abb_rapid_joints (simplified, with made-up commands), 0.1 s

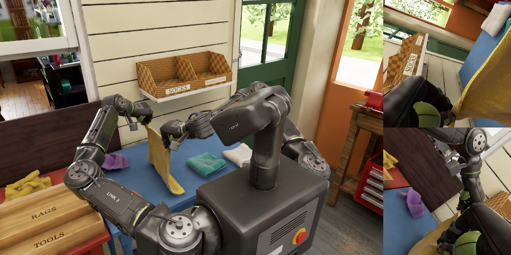R joints 115 16 -86 121 56 -94 83, 431 37 1040, 42 -6 -91, 87 32 38, 0, tips 15 42 125, 21 49 125, 5 50 126, -12 47 122, -28 49 109. L joints 95 26 -70 67 103 -57 -57, 645 39 1044, 52 -17 -83, -2 98 -21, 0, tips 16 -48 124, 20 -61 126, 6 -46 125, -13 -47 122, -28 -49 110. Torso joints 298. Base. Camera -300 399 1536, 75 -47 -46, -54 -84 -2
T_ROB_R: MoveAbsJ [115.3,15.7,-86.1,121.1,56.3,-93.5,83.4], v10, fine, tool0;
T_ROB_R: g_MoveTo 0.0;
T_ROB_R: Set_thumb [14.9,41.7,124.7];
T_ROB_R: Set_index [21.5,49.4,125.4];
T_ROB_R: Set_middle [4.9,50.2,126.4];
T_ROB_R: Set_ring [-12.0,47.1,122.0];
T_ROB_R: Set_little [-27.9,49.3,109.3];
T_ROB_L: MoveAbsJ [94.8,25.7,-70.3,67.1,103.1,-56.9,-56.9], v10, fine, tool0;
T_ROB_L: g_MoveTo 0.0;
T_ROB_L: Set_thumb [16.2,-47.6,124.1];
T_ROB_L: Set_index [19.7,-61.1,126.2];
T_ROB_L: Set_middle [5.8,-46.0,125.1];
T_ROB_L: Set_ring [-12.9,-47.2,121.8];
T_ROB_L: Set_little [-27.7,-49.2,109.6];
Set_torso [298.0];
Set_base [0.0,0.0,0.0];

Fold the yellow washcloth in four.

T_ROB_R: MoveAbsJ [113.2,13.3,-87.5,120.8,53.1,-92.8,85.7], v150, fine, tool0;
T_ROB_R: Set_thumb [19.0,73.5,108.7];
T_ROB_R: Set_index [19.1,31.0,116.6];
T_ROB_R: Set_middle [5.0,39.2,120.2];
T_ROB_R: Set_ring [-12.5,47.3,121.8];
T_ROB_R: Set_little [-27.8,50.1,109.3];
T_ROB_L: MoveAbsJ [93.5,27.2,-70.2,67.2,103.4,-58.6,-59.2], v150, fine, tool0;
T_ROB_L: g_MoveTo 0.3;
T_ROB_L: Set_thumb [19.0,-76.2,109.0];
T_ROB_L: Set_index [19.5,-41.3,118.6];
T_ROB_L: Set_middle [4.9,-37.6,120.1];
T_ROB_L: Set_ring [-12.8,-47.2,121.7];
T_ROB_L: Set_little [-27.8,-49.2,109.6];
Set_base [0.1,0.0,0.0];
